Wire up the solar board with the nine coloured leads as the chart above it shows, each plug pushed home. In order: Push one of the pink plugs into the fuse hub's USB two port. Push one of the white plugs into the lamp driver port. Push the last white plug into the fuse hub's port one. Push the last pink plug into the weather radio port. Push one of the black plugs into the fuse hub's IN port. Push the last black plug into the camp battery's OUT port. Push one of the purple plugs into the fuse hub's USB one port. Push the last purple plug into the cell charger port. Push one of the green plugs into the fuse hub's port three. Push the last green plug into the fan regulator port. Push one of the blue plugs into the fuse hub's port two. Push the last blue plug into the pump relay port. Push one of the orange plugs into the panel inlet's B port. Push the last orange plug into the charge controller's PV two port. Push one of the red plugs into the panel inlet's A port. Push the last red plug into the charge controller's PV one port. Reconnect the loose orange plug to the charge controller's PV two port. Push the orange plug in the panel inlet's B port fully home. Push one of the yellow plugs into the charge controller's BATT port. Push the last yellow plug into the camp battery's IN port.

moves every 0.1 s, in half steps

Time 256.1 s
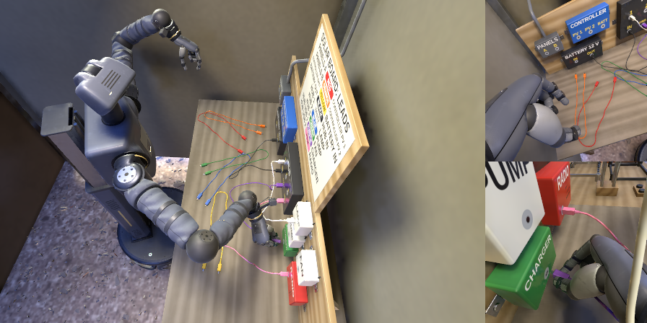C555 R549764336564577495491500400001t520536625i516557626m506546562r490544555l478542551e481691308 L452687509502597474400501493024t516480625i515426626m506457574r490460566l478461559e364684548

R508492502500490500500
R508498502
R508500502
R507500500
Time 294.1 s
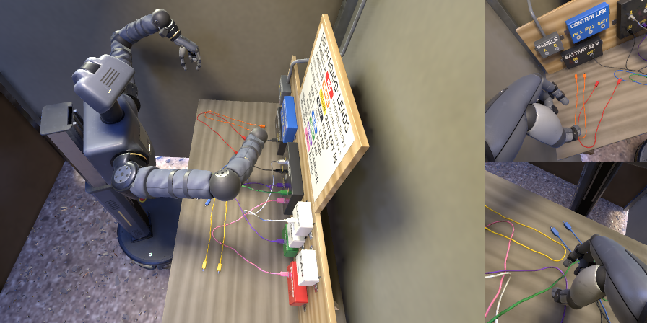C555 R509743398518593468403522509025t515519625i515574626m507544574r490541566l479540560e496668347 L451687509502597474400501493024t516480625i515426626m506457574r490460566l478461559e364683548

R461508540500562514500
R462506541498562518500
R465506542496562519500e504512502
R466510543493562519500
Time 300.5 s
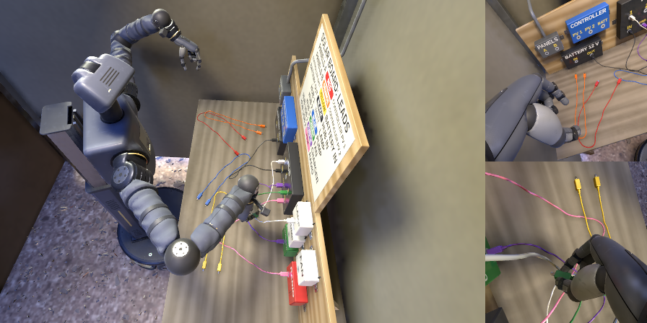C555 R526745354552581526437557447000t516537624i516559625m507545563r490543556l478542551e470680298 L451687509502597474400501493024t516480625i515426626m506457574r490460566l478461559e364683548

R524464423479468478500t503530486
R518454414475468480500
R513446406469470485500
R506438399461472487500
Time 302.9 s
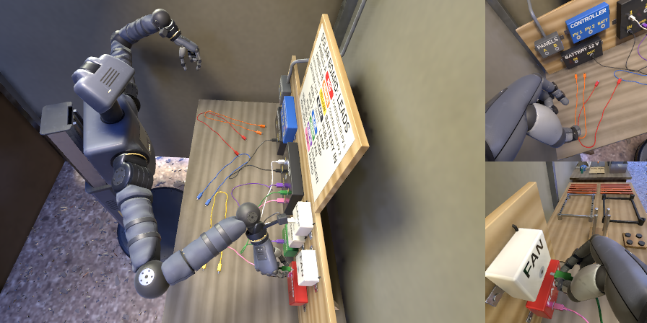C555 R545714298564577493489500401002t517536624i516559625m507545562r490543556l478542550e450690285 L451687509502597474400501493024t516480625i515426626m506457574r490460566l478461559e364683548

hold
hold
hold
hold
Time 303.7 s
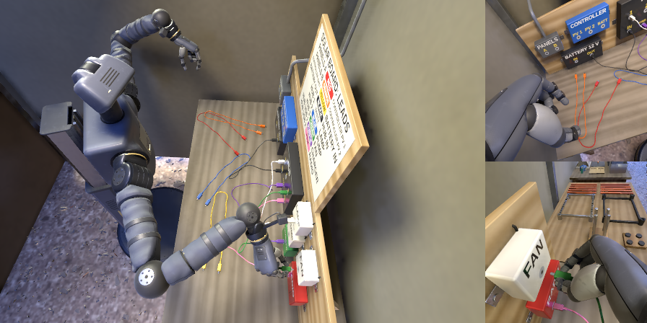C555 R545713298564577493489500401002t517536624i516559625m507545562r490543556l478542550e450690285 L451687509502597474400501493024t516480625i515426626m506457574r490460566l478461559e364683548

R509498499
R516496499500498500500
R513496498
R504498499
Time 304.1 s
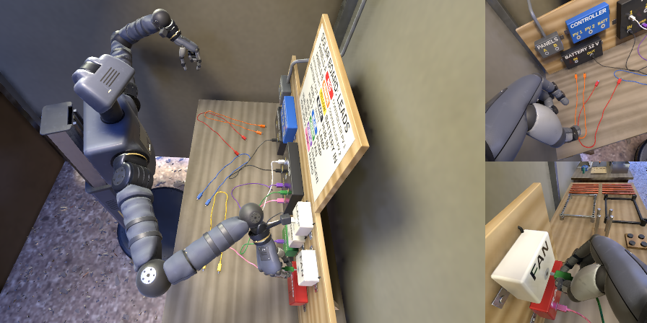C555 R548713298564577494490500401002t517536624i516559625m507545562r490543556l478542550e451689286 L451687509502597474400501493024t516480625i515426626m506457574r490460566l478461559e364683548

hold
hold
hold
hold
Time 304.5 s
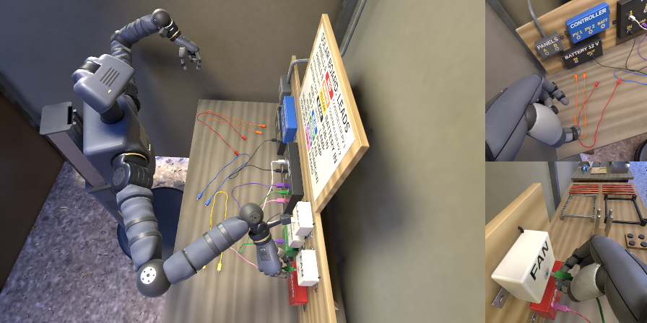C555 R548713298564577494490500401002t517536624i516559625m507545562r490543556l478542550e452689286 L451687509502597474400501493024t516480625i515426626m506457574r490460566l478461559e364683548

hold
hold
hold
hold
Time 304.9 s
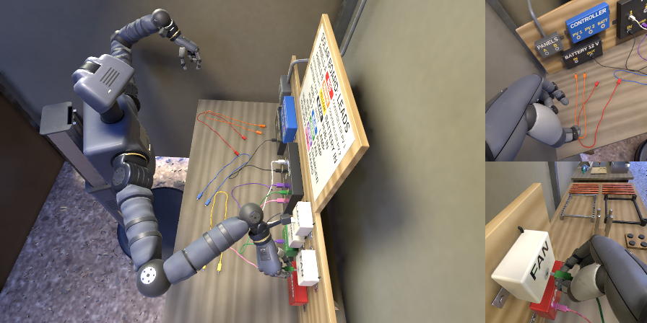C555 R548713298564577494490500401002t517536624i516559625m507545562r490543556l478542550e452689286 L451687509502597474400501493024t516480625i515426626m506457574r490460566l478461559e364683548

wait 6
R499498503
R501498504502502499500t502516494i502484494m500500501l501500501
R503498505
R507500503
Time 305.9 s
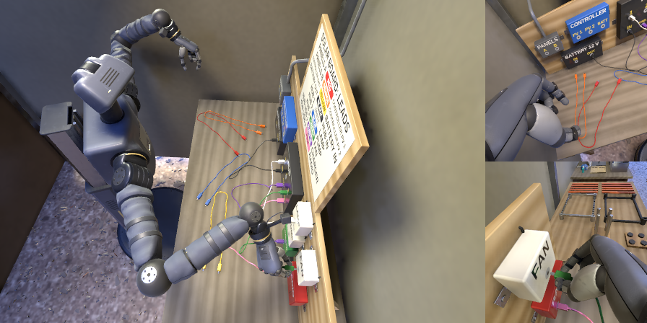C555 R548713299564576494489501401001t517536624i516559625m507545563r490543556l478542551e452689286 L451687509502597474400501493024t516480625i515426626m506457574r490460566l478461559e364683548

R507500500
R506500498
R506500498
R507500500
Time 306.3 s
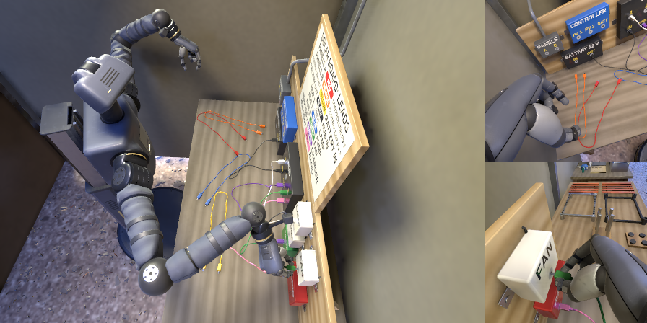C555 R549713299564576494489501401001t517536624i516559625m507545563r490543556l478542551e453688287 L451687509502597474400501493024t516480625i515426626m506457574r490460566l478461559e364683548

hold
Rt502520493i504481493
Rt502523491i504477491
Rt503526489i504474488
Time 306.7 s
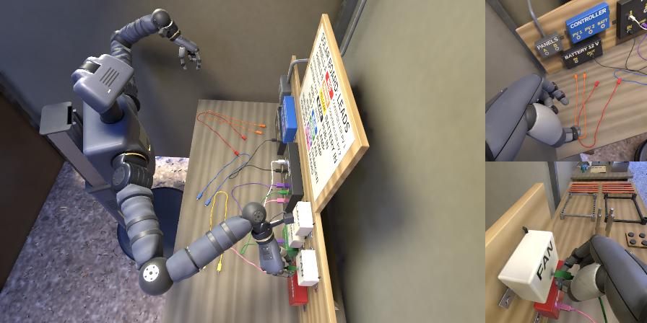C555 R549713299564576493489501401001t516537624i519560626m507545563r490543556l478542551e453688287 L451687509502597474400501493024t516480625i515426626m506457574r490460566l478461559e364683548

R503500501500500500500t504528488i503469485
R504500502t505530485i504466482
Rt506532484i506466481
Ri507466482
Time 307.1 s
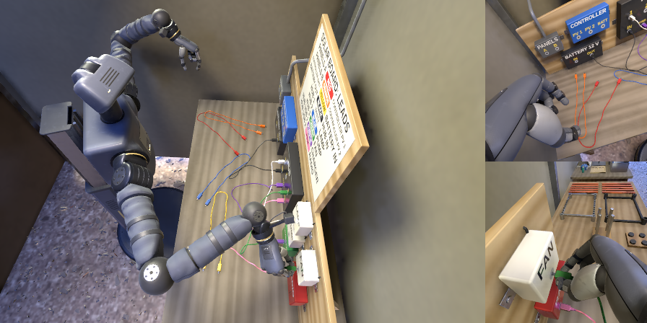C555 R550713299564576493489501401000t516537624i516559626m507545563r490543556l478542551e454687287 L451687509502597474400501493024t516480625i515426626m506457574r490460566l478461559e364683548

hold
hold
R504502499
R504504499500496500500
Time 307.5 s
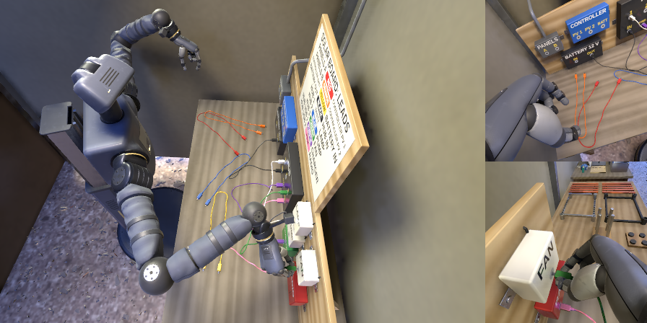C555 R550713299564576494489501401000t516537624i516559626m507545563r490543556l478542551e454687287 L451687509502597474400501493024t516480625i515426626m506457574r490460566l478461559e364683548

R506504501
hold
R507502500
R508504502500502500500
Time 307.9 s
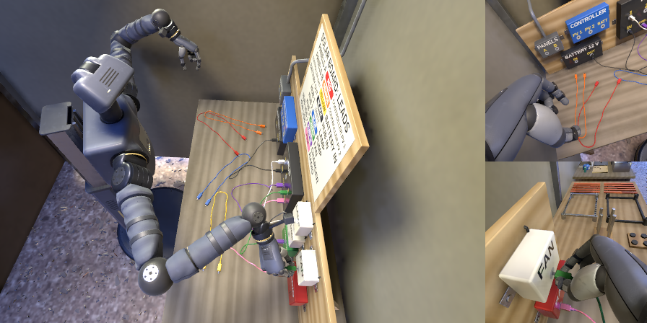C555 R550713299564576494490501400000t517537624i516559626m507545563r490543556l478542551e453688287 L451686509502597474400501493024t516480625i515426626m506457574r490460566l478461559e364683548

R509504503500504500500
R511504502500504500500
R512506504500506500500
R516508506500508500500
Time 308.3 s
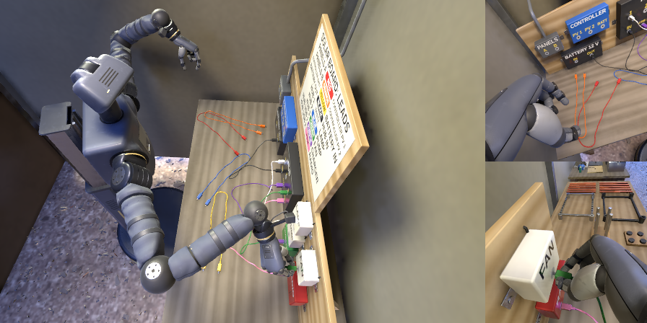C555 R550713299564576491485501401000t516537624i516559626m507545563r490543556l478542551e455686288 L451686509503597474400501493024t516480625i515426626m506457574r490460566l478461559e364683548

R519506507500508500500
R519506507500508500500
R520506506500506500500
R523504506500504500500e518480512
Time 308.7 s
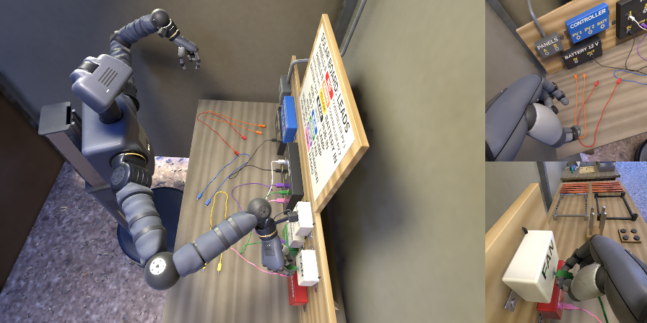C555 R551713300563576487479501402000t515538623i515560626m507545563r490543556l478542551e458684290 L450686509503597474400501493024t516480625i515426626m506457574r490460566l478461559e364683548

R525504505500504500500t504531484
R527504504 L508502502
R524508504500500500500
R522506505t509529486
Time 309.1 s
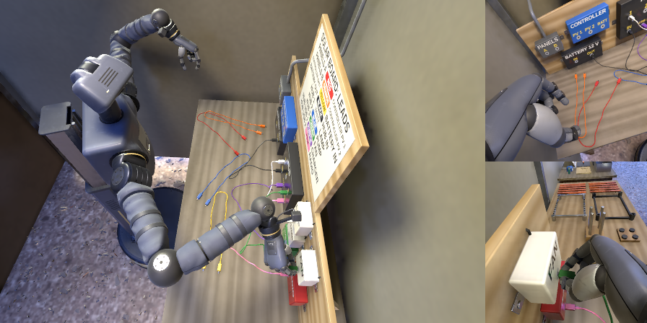C555 R553713300563576485476501403000t510541622i515562626m507545563r490543556l478542551e461682291 L451686509503597474400501493024t516480625i515426626m506457574r490460566l478461559e364683548

hold
L506502501
hold
Rt511527487i508463481
R513506506
R509506503
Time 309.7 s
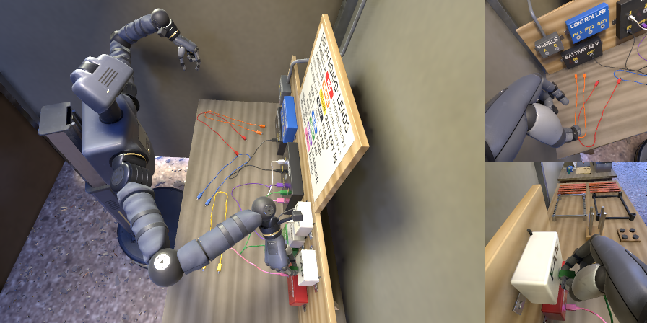C555 R553713300563576485477501403000t511541622i515562626m507545563r490543556l478542551e461682292 L450686509503597474400501493024t516480625i515426626m506457574r490460566l478461559e364683548

R507506503
R501504502
R497504499
R499504498 L504502499
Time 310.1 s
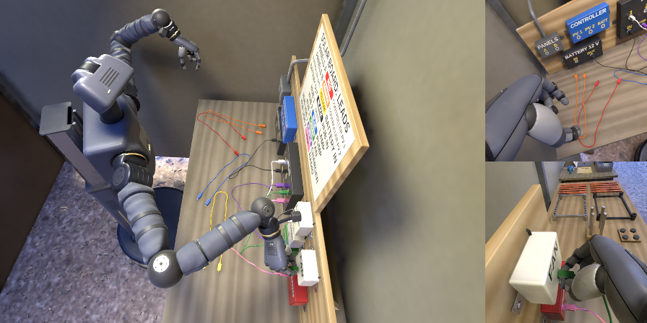C555 R553713299563576486478501403000t512540623i515562626m507545563r490543556l478542551e460683291 L451686509502597474400501493024t516480625i515426626m506457574r490460566l478461559e363683548

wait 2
Rt510529485
Rt509524489i506470486
Rt503509497i502488496
Rt500499500i500501500
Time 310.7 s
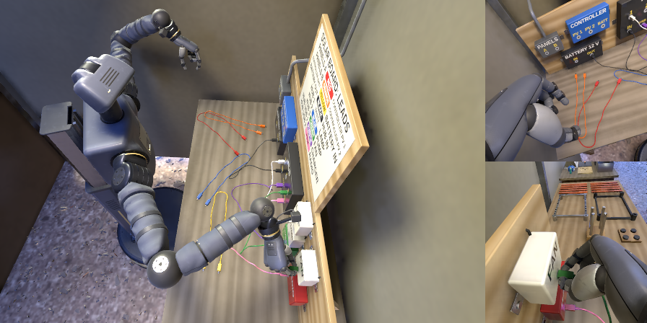C555 R552713299563576486478501402000t512539623i516562626m507545563r490543556l478542551e459683290 L451687509502597474400501493024t516480625i515426626m506457574r490460566l478461559e364683548

Rt500498500i500502500
Rt500497500i499503500
Rt500496500i499503500
Rt501487501i499509499m500500503r500500503l500499501
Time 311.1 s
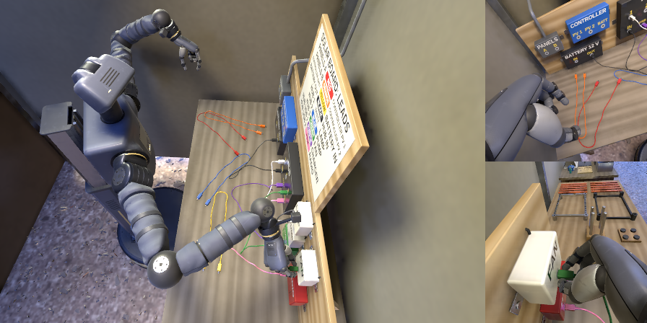C555 R552713299563576486478501403006t512535623i515566626m507545563r490543556l478542551e459683290 L451687509502597474400501493024t516480625i515426626m506457574r490460566l478461559e364683548

Rt502485501i500509499m500499506r500498506l501498505
Rt502488501m500499504r500496505l500499504
R501500502t503492501m499499507r500498505l501498504
Rt503493501r500501503l501498503
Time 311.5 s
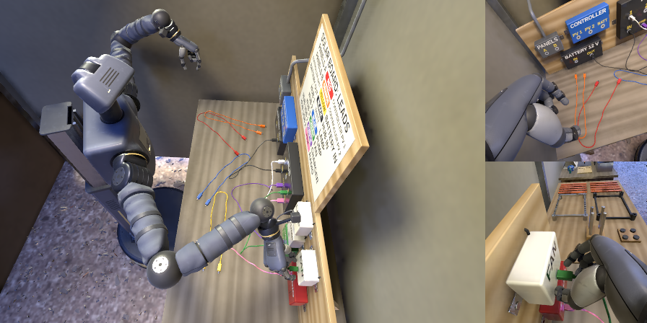C555 R552713299563576486478501403021t512523624i515574625m506544571r490540563l479539556e459683290 L451687509502597474400501493024t516480625i515426626m506457574r490460566l478461559e364683548

Rt504494501m500500505r500501503l501499503
Rt505494501i500499500m500500502r500500502l500500502 L501500502
Rt505494501
R502496503t506494501r500499501l500500501
R492480503
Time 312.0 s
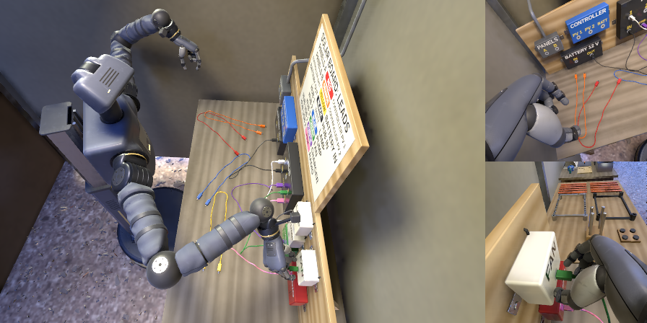C555 R552713299563577486478501403024t513520624i515574625m506543574r490540565l479539559e459683290 L451687509502597474400501493024t516480625i515426626m506457574r490460566l478461559e364683548

R475462502502502503500t506495500
R449460502507508515500t505497500
R426474503514514525500t499502500
R432516501524528522500t497504500 L499500498
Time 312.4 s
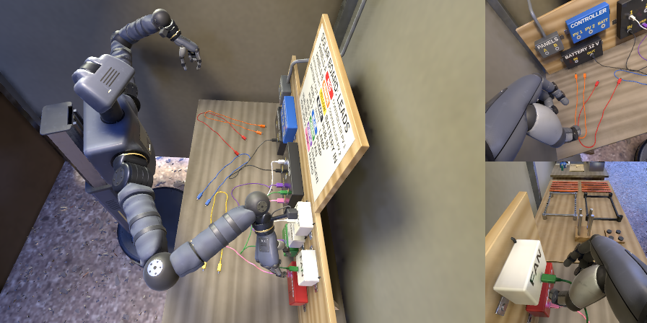C555 R542706300555583487473503404028t519516625i515574625m506543574r490540566l479539559e457683289 L451687509502597474400501493024t516480625i515426626m506457574r490460566l478461559e364683548

R452560503533542514500
R464584504537550509500t498502500
R464590504537550505500
R463588505534550501500
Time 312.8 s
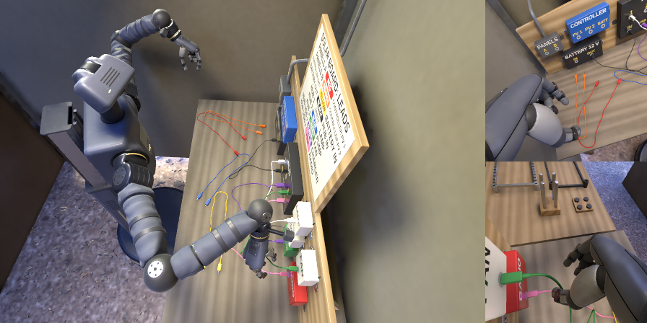C555 R533719301546588492446521418025t515519625i515574625m506543574r490540566l479539559e456685288 L452687509502597474400501493024t516480625i515426626m506457574r490460566l478461559e364683548

R461584509535548499500
R460574523532548498500
R460566541529548500500
R460550564526546507500
